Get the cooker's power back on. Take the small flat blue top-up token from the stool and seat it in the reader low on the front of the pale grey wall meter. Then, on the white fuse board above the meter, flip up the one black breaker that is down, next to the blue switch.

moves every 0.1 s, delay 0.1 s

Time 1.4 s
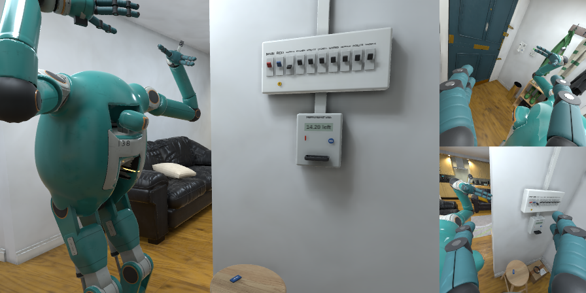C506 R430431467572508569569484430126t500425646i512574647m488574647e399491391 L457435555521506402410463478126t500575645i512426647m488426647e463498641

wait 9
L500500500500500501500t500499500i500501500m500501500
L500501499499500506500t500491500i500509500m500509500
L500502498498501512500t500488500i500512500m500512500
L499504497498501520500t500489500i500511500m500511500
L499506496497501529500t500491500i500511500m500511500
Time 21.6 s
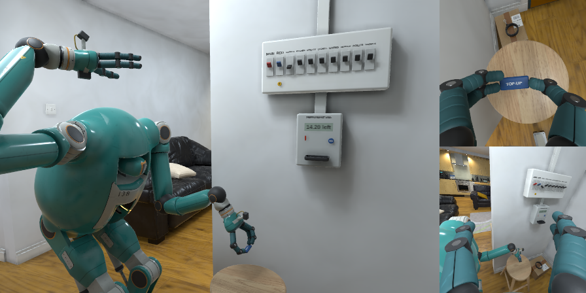C506 R430466467572508569569483430126t500425646i512574647m488574647e380518379 L530624506554583483446518417039t500533632i512479630m488473632e440599554

L520459495497485492500t500497498m500505499
L521459495498485493500e517490478
L521458494498485493500e520489478
L521457494497485492500e520487477
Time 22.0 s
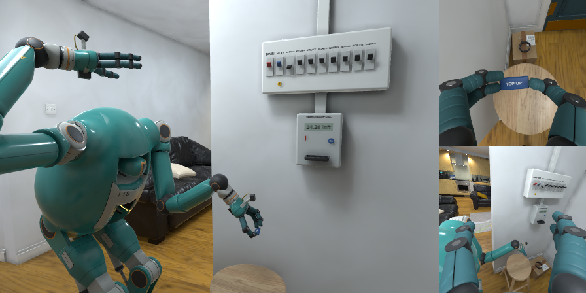C506 R430466467572508569569483430126t500425646i512574647m488574647e380518379 L539605504565575493469519407039t500533631i512479630m488473632e447595544

L520457495497485493500e520485476
L520457494497486493500e522483476
L521457494497486493500e524480477
L521456494497485493500e526477477
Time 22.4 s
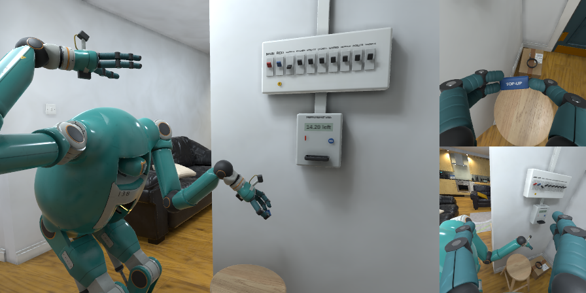C506 R430466467572508569569483430126t500425646i512574647m488574647e380518379 L549586502573568505492517402039t500533631i512479630m488473632e456587533

L521455494497485494500
L521456494496485495500
L522455494496486495500
L522455494496486495500
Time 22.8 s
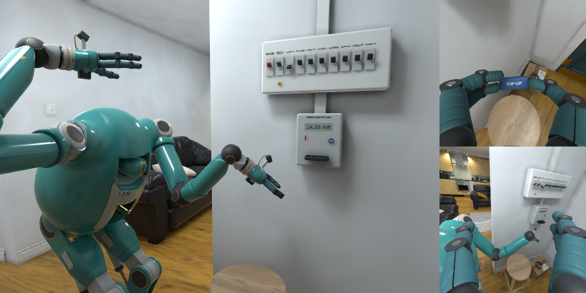C506 R430466467572508569569483430126t500425646i512574647m488574647e380518379 L557569500576563517513512402039t500533631i512479630m488473632e465578525

L521456494495485495500
L521456495495485496500
L522457497495485497500
L523459497494484498500
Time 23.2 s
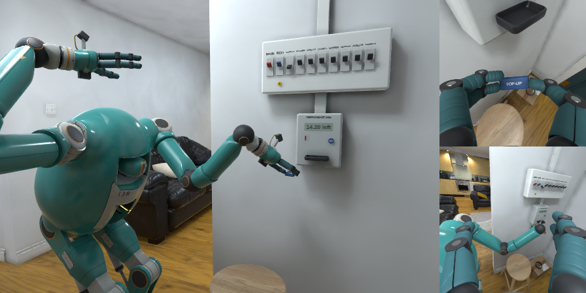C506 R430466467572508569569483430126t500425646i512574647m488574647e380518379 L566549498575559530535504406039t500533631i512479630m488473632e477561517

L523461498493485499500
L522467499494486500500
L521475501494488501500
L519483503495490502500
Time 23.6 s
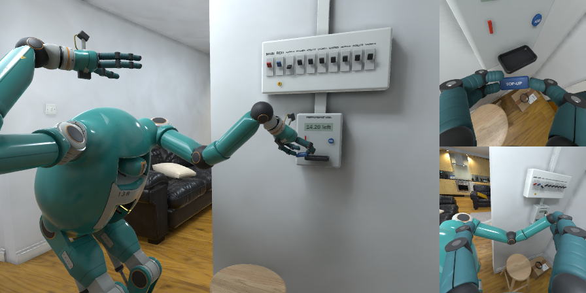C506 R430466467572508569569483430126t500425646i512574647m488574647e380518379 L576533497567561542556495417039t500533631i512479630m488473632e487537513

L517489504496493502500
L514493503498496502500
L510497502498498502500
L505499501499499501500
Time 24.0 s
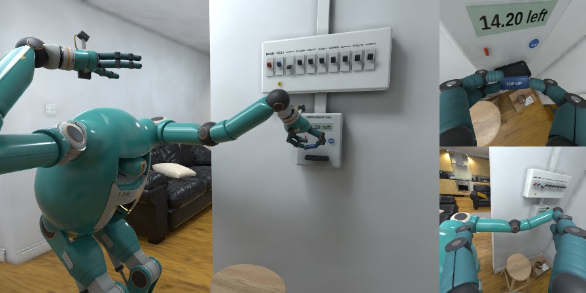C506 R430466467572508569569483430126t500425646i512574647m488574647e380518379 L583527499560565546566493425039t500533631i512479630m488473632e493516515

L502500500
hold
hold
L505501504499500500500
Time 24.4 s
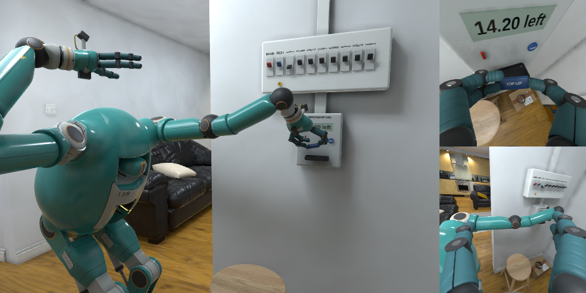C506 R430466467572508569569483430126t500425646i512574647m488574647e380518379 L584527499559566546567493426039t500533631i512479630m488473632e494511516

L509504508
L512508512498499500500
L513512513496498500500
L510513509
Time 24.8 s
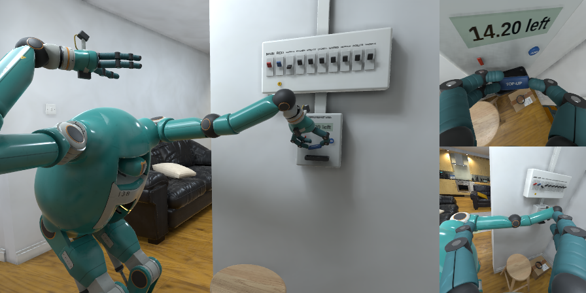C506 R430466467572508569569483430126t500425646i512574647m488574647e380518379 L588529503558567545568491427039t500533631i512479630m488473632e496510519

L506512505498499500500
L503508503
hold
hold
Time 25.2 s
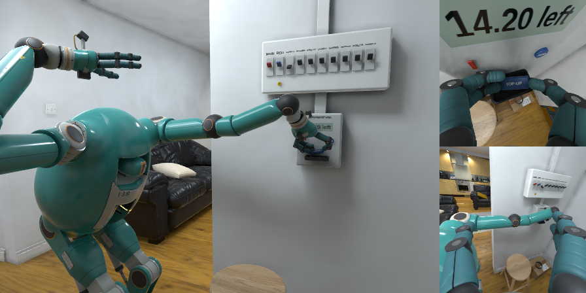C506 R430466467572508569569483430126t500425646i512574647m488574647e380518379 L590533504557569544569489428038t500533631i512481629m488473632e497511520

hold
L501502501503499497500
L500503500507498494500
L500503499507498494500m500506498
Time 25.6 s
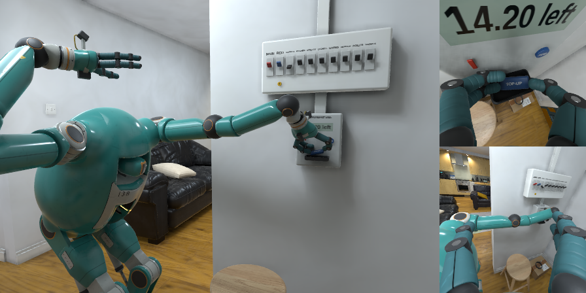C506 R430466467572508569569483430126t500425646i512574647m488574647e380518379 L590533504558567546569489429038t500533631i512481629m488473632e497512519

L500502499505499495500
L499501499503500497500
L499501499
hold
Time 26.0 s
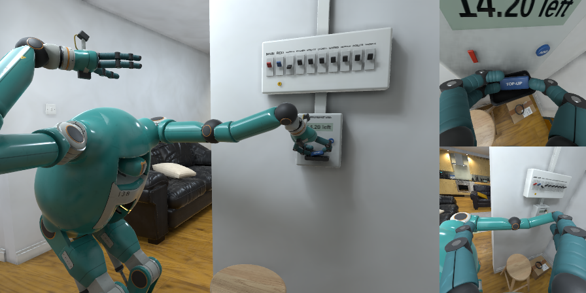C506 R430466467572508569569483430126t500425646i512574647m488574647e380518379 L590534504562558553570490429039t500533631i512480630m488474632e495516518

hold
hold
L500502500
L500504500
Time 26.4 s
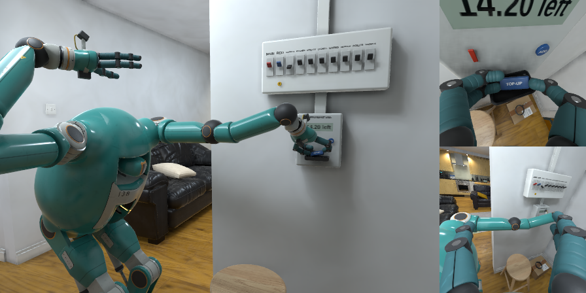C506 R430466467572508569569483430126t500425646i512574647m488574647e380518379 L590534504562558553570490429039t500533631i512480630m488474632e495516518

L500505500
L500500500
hold
hold
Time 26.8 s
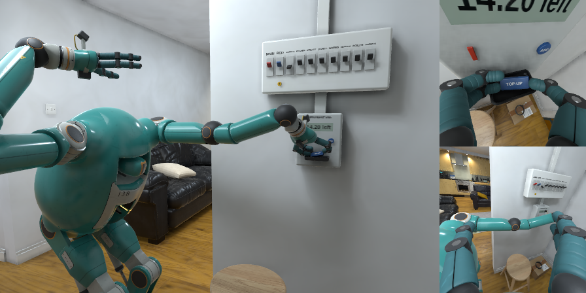C506 R430466467572508569569483430126t500425646i512574647m488574647e380518379 L590535504562558553570490429039t500533631i512480630m488474632e495517518

hold
hold
hold
Lt500497499i500501500
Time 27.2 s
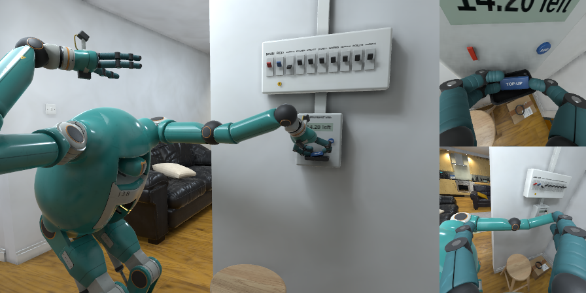C506 R430466467572508569569483430126t500425646i512574647m488574647e380518379 L590535504562558553570490429039t500533631i512480630m488474632e495517518

Lt500499500m500502499
Lt500500501i500499500m500499500
Lt500501502i500498500m500498500
Lt500503504i500496500m500496500
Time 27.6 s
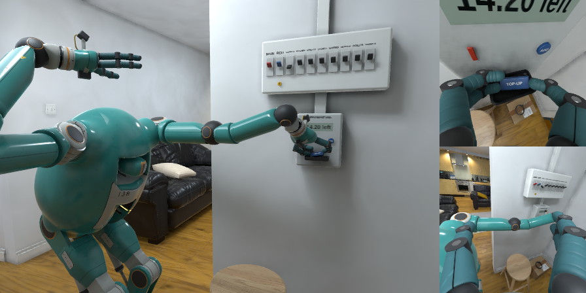C506 R430466467572508569569483430126t500425646i512574647m488574647e380518379 L590535504562558553570490429039t500533631i512480630m488474632e495517518

Lt500504506i500495500m500495500
Lt500506508i500487505m500489506
Lt500503503i500487506m500488506
Lt500499497m500488506
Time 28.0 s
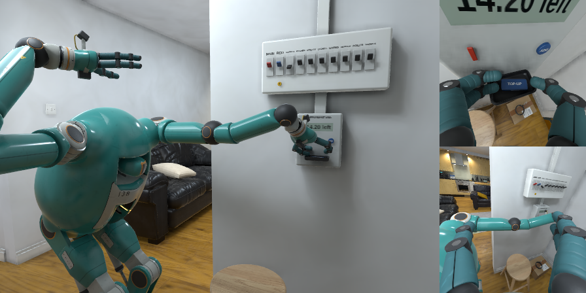C506 R430466467572508569569483430126t500425646i512574647m488574647e380518379 L590535504562558553570490429048t500538637i512474631m488470632e495517518

Li500493503m500490504
L501503502i500493503m500490503
L501503503500499501500i500492503
Li500492503m500490502
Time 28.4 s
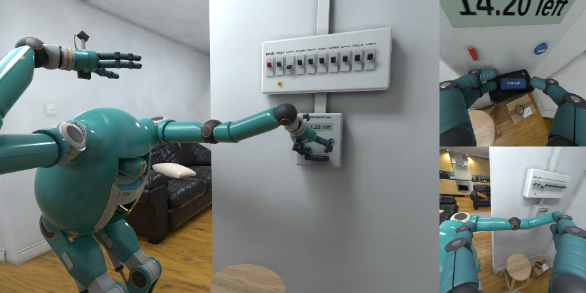C506 R430466467572508569569483430126t500425646i512574647m488574647e380518379 L590534504562558553570490429053t500537635i512468635m488466637e495515518

L501502502t500501501i500491503
L500500501t500501501i500490503m500489502
L500498500m500490501
L498495498i500490502m500490500e498480501
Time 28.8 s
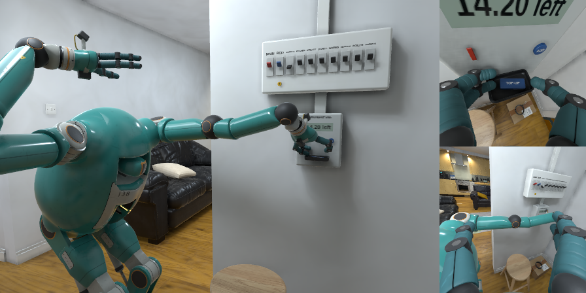C506 R430466467572508569569483430126t500425646i512574647m488574647e380518379 L590534503561559553570490429055t500537635i512467636m488465638e495511518

L497495498e498484500
Lm500497499e499492501
Li500497500m500505499
Li500499500m500507499
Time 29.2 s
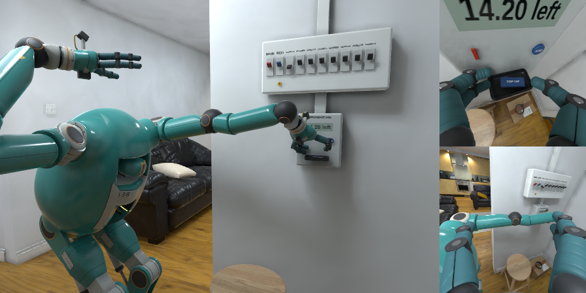C506 R430466467572508569569483430126t500425646i512574647m488574647e380518379 L589532503561559553570490430063t500538636i512459638m488456638e495506518

Li500500499m500507499
L498496499i500502499m500504499e498510497
L493492496t500501501i500500502m500500502e495526493
L486486494502501499500t500502502i500502502e492534488
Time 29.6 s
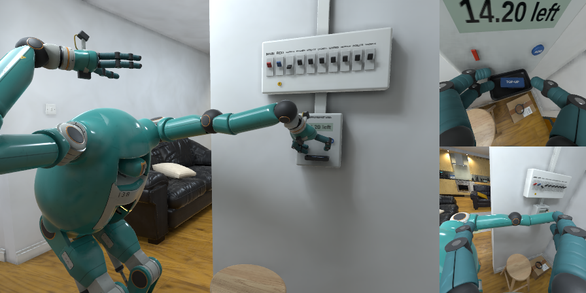C506 R430466467572508569569483430126t500425646i512574647m488574647e380518379 L589532503561559553570490430060t500538636i512459637m488463637e495507518

L479479493504501497500t500502503i500502503m500498503
L475469492506501496500t500506509i500496508m500493508
L475461493508502495500i500497507
L477454494509502494500i500496506
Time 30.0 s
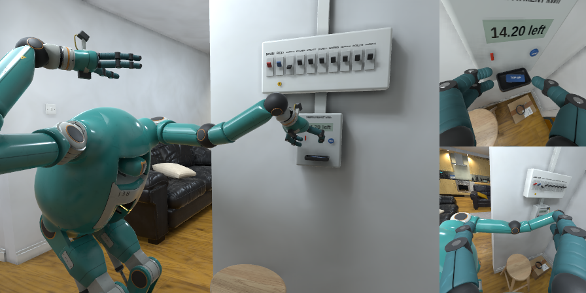C506 R430466467572508569569483430126t500425646i512574647m488574647e380518379 L581522499564554555569491428064t500541640i512459641m488460641e491520512

L480452495509502493500i500499502
L484450498509501493500t500501501
L487450499510501494500t500501500
L490448501510501494500
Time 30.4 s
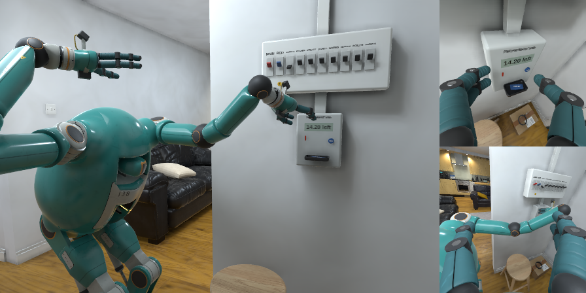C506 R430466467572508569569483430126t500425646i512574647m488574647e380518379 L572501497571540559566494425073t500545646i512455647m488455646e488518509

L493449503509502494500
L496453505507501495500
L498458506505501496500
L500465506504501497500
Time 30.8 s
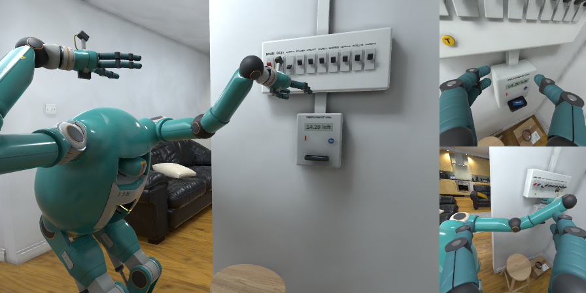C506 R430466467572508569569483430126t500425646i512574647m488574647e380518379 L569479499574526562564499423074t500546645i512455647m488455646e487509509

L501473506
L502480505501500499500
L502487503
L501493502
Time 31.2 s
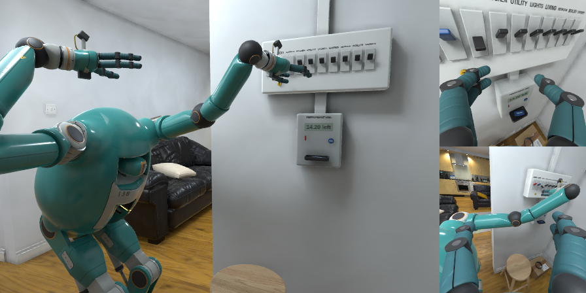C506 R430466467572508569569483430126t500425646i512574647m488574647e380518379 L569465501575521562564500423074t500546645i512455647m488455646e487498511

hold
hold
hold
L502501502
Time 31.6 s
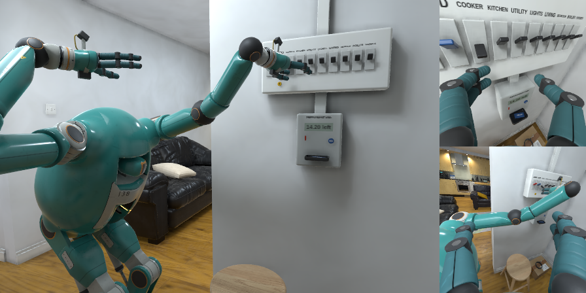C506 R430466467572508569569483430126t500425646i512574647m488574647e380518379 L569464502576521562563500423074t500546645i512455647m488455646e487497511

L504502504
L505501507
L505500509
L504496507
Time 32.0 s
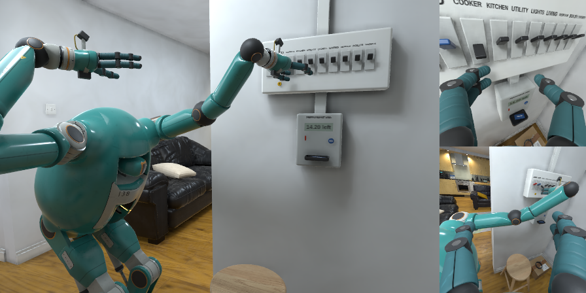C506 R430466467572508569569483430126t500425646i512574647m488574647e380518379 L571465503576521562563500423074t500546645i512455647m488455646e488499512

L503493504
L500490500
L499490498
L499488499
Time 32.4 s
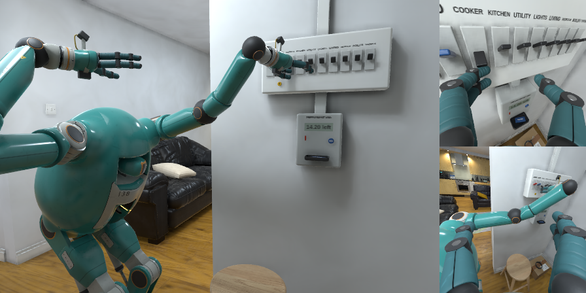C506 R430466467572508569569483430126t500425646i512574647m488574647e380518379 L572462505575521562563500423074t500546645i512455647m488455646e488496513

L500489500
L501490501
L501492502500501500500
L501493501
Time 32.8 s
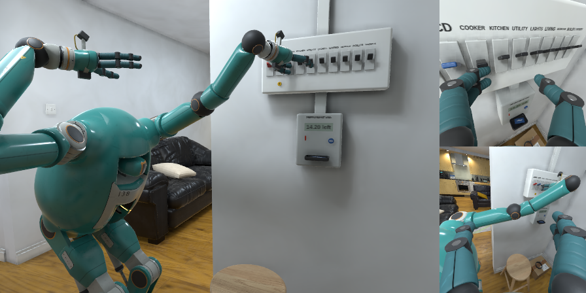C506 R430466467572508569569483430126t500425646i512574647m488574647e380518379 L572457505576521562564500423074t500546645i512455647m488455646e486488514

L501494501
L500494501
hold
hold
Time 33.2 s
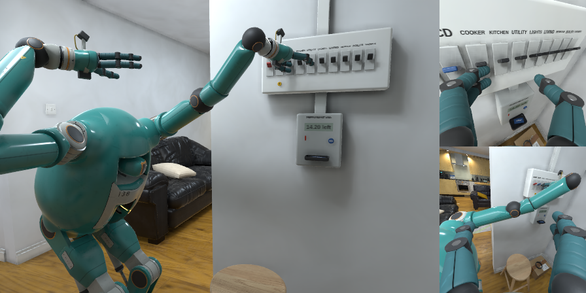C506 R430466467572508569569483430126t500425646i512574647m488574647e380518379 L572457505576522562563499423074t500546645i512454647m488455646e485486514

L499498499i500501500
L497502496
L493506488
L489510481501502501500t500504500i500496500m500496500
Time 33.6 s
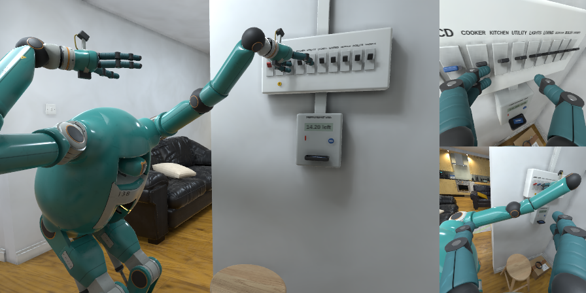C506 R430466467572508569569483430126t500425646i512574647m488574647e380518379 L571457504576521561563499422074t500546645i512455647m488455646e485487513

L484508476500504503500t500513500i500488500m500488500
L480505474498506504500t500520500i500479500m500480500
L475498475498507504500t500523501i500475500m500475500
L473495478498506504500t500515501
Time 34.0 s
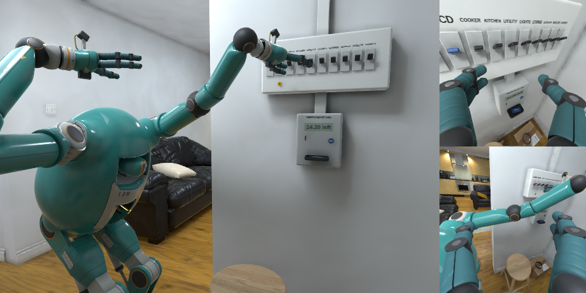C506 R430466467572508569569483430126t500425646i512574647m488574647e380518379 L563460493579525556558500418103t500561646i512440647m488441647e481490508

L475494482498505503500
L479494486499503502500t500505499
L485496491499502502500
L489496494t500503499
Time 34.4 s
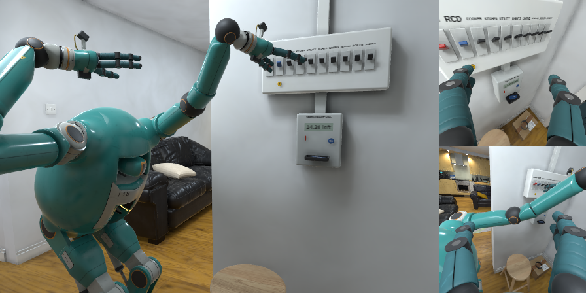C506 R430466467572508569569483430126t500425646i512574647m488574647e380518379 L553457486582529550552501415126t500573646i512426647m488426646e476489505

hold
hold
L500500500
L500500500
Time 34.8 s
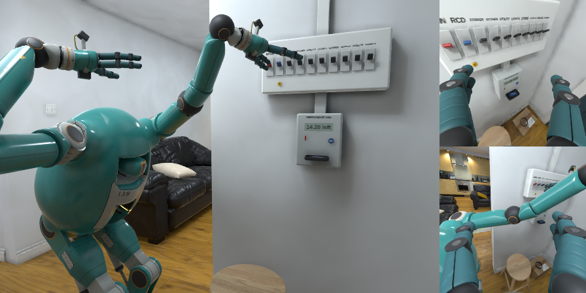C506 R430466467572508569569483430126t500425646i512574647m488574647e380518379 L551457485582530549552501414126t500575646i512426647m488426646e475488505

hold
hold
hold
hold
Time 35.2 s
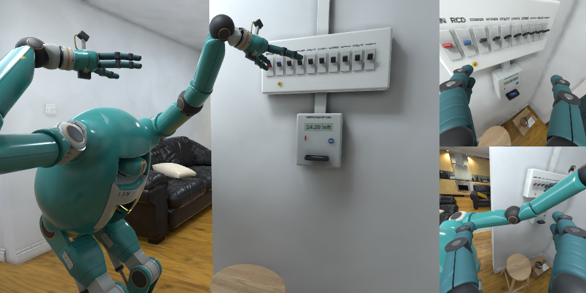C506 R430466467572508569569483430126t500425646i512574647m488574647e380518379 L551457485582530549552501414126t500575646i512426647m488426646e475488505

hold
hold
hold
hold
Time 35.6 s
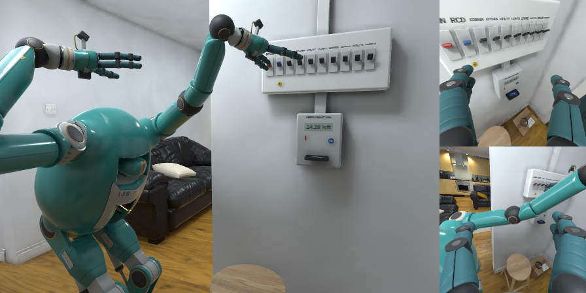C506 R430466467572508569569483430126t500425646i512574647m488574647e380518379 L551457485582530549552501414126t500575646i512426647m488426646e475488505

hold
hold
hold
hold
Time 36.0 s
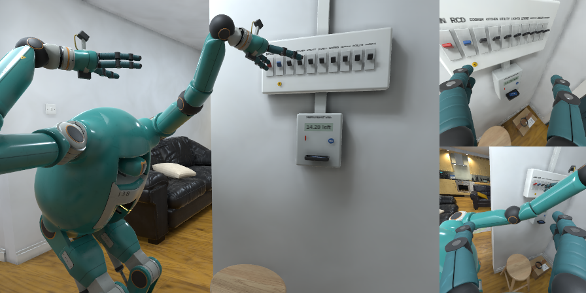C506 R430466467572508569569483430126t500425646i512574647m488574647e380518379 L551457485582530549552501414126t500575646i512426647m488426646e475488505

hold
hold
hold
hold
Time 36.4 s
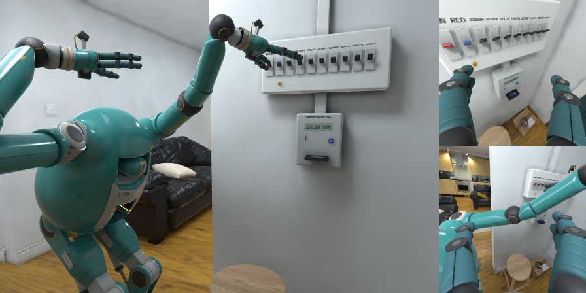C506 R430466467572508569569483430126t500425646i512574647m488574647e380518379 L551457485582530549552501414126t500575646i512426647m488426646e475488505

done
